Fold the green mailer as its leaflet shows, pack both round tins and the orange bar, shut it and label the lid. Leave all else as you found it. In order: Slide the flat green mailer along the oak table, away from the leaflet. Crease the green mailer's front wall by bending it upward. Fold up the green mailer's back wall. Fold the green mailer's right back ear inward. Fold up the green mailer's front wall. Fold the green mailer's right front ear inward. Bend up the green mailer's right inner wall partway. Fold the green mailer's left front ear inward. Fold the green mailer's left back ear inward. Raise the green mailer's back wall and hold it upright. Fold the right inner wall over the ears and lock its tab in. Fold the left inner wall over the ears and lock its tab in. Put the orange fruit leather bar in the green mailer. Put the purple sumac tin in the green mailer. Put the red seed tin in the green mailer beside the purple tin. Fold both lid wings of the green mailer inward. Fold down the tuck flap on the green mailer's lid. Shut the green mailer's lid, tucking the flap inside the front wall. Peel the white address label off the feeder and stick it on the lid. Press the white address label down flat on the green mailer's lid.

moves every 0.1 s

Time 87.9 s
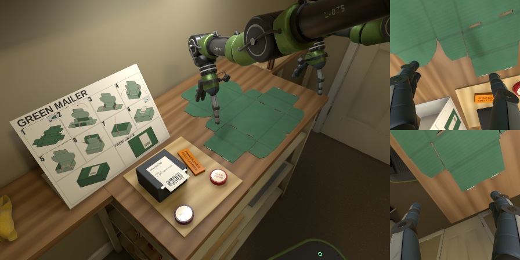C543 R626650496500600500458500591126t500425646i512574647m488574647e656564439 L517650448500600500542500409126t500575645i512426647m488426647e549557396

R501499498 L502498497
B498496504
B495487515
R502498498 B490474529
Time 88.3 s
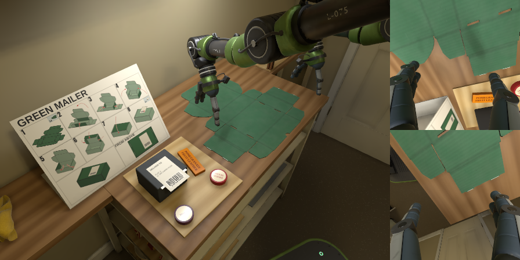C543 R624650495501600500456500590126t500425646i512574647m488574647e656564439 L517651445501600500544500410126t500575645i512426647m488426647e550557395

B485462542
B481452553
B479445560
B479442564
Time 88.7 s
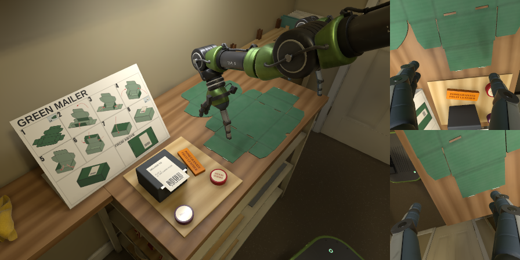C543 R623650492500600500444500583126t500425646i512574647m488574647e662565441 L523650427500600500556500417126t500575645i512426647m488426647e564558381

B479442564
B481446560
B483453553
B486463543
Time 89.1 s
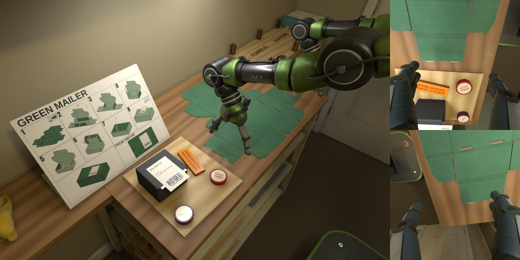C543 R620650489500600500429500570126t500425646i512574647m488574647e666563446 L535650405500600500571500430126t500575645i512426647m488426647e581557369

B489474530
B494487516
hold
hold
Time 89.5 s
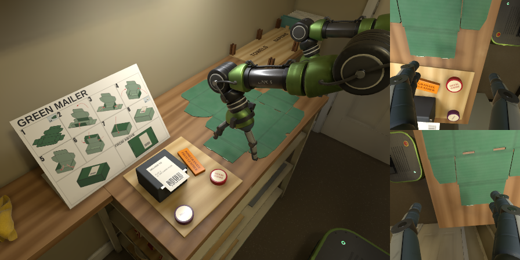C543 R619650488500600500426500567126t500425646i512574647m488574647e668564447 L538650401500600500574500433126t500575645i512426647m488426647e587557365

hold
hold
hold
hold
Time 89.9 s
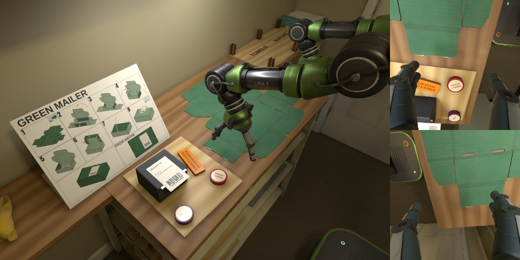C543 R618650487500600500426500567126t500425646i512574647m488574647e668564447 L537651400500600500574500433126t500575645i512426647m488426647e587557365

hold
hold
hold
R498498500501500501500t500501500i500499500m500499500 L500498501501500501500
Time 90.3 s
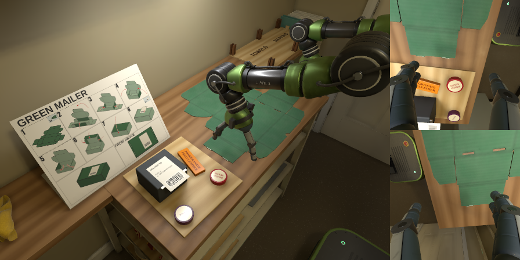C543 R619650487500600500426500567126t500425646i512574647m488574647e668564447 L537650401500600500574500433126t500575645i512426647m488426647e587557365

R487493510505499506500t500509500i500491500m500491500 L491492514505501506500
R474487521509498512500t500512500i500488500m500488500 L480484530510502511500
R464481529512498517500t500511500i500489500m500489500 L473477543514503515500
R460477532514497519500t500510499i500490499m500490499 L469473549515503517500
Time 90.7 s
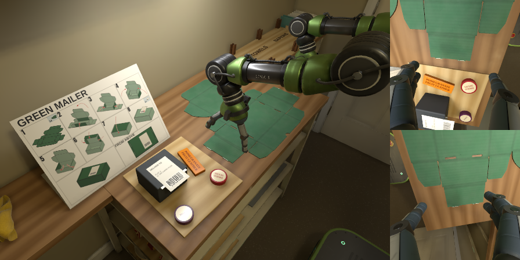C543 R610647494488599509425485565107t500437646i512561647m488561647e668564447 L530646410489599511572515432126t500575645i512426647m488426647e588557366

R459473533514497519500t500511500i500489500m500489500 L470470550516503517500
R459471533515497519500t500511500i500489500m500489500 L471466550516503517500
R460468532515497518500t500504500i500499500m500499500 L473462548517503517500
R461466531515497518500t500507500i500495500m500495500 L475459547517503517500
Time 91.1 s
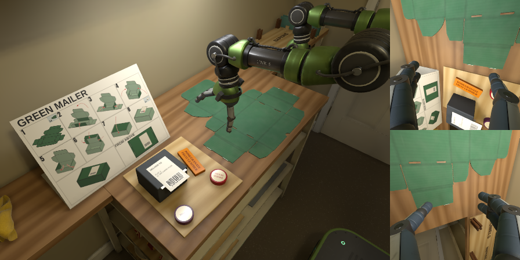C543 R596638506468592524429460558088t500447646i512552647m488552647e667563447 L520636427472592528565540435126t500575645i512426647m488426647e589557369

R463462529515497518500t500502500i500497500m500497500 L479457546517503516500
R464460528514497518500t500504500 L481455545516503516500
R466458527514497517500 L483452544516503516500
R468459525514497516500t500513499i500492500m500492500 L486452540515503515500
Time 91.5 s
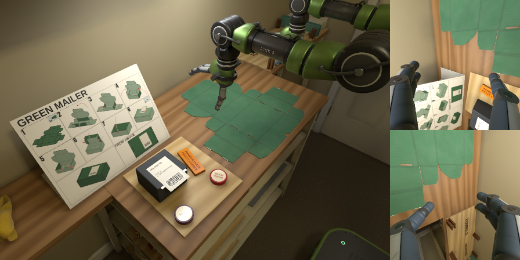C543 R583625515450579536437439547080t500452646i512549647m488549647e667562448 L513621443458579545554561442126t500575645i512426647m488426647e592558370

R478469517510498512500t500502500i500497500m500497500 L491464529512502511500
Rt500506500i500494500m500494500
Rt500495500i500502500m500502500 L499491505
R500497500501500501500
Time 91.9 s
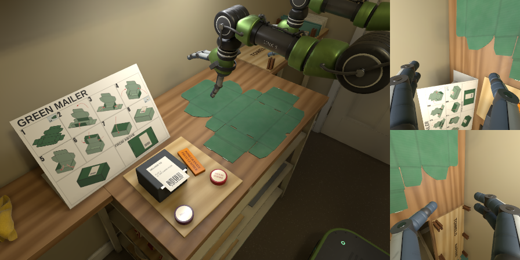C543 R579619519444572540442431542072t500456646i512544647m488544647e667562448 L511614449453572551548569447126t500575645i512426647m488426647e593559370

hold
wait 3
R503498498 L503498498
hold
hold
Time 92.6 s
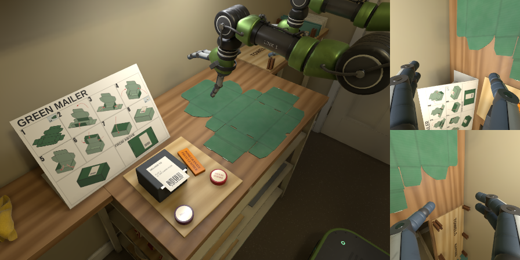C543 R579619519444572541442431542076t500453645i512546647m488546647e667563448 L512614449453572552548570447126t500575645i512426647m488426647e593559370

hold
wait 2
R501501499 L501501499
R501505499e497502502 L501505499e497502502
R501512499e497510502 L502512498e497509502
